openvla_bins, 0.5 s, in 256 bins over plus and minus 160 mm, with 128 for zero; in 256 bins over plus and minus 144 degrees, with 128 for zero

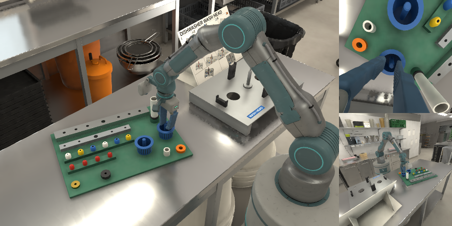R -23 38 1449, -4 73 68, -70 -51 51, 26. Base. Camera 1041, 1 -77 -64

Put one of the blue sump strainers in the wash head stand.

129 133 131 128 128 128 73 128 128 128
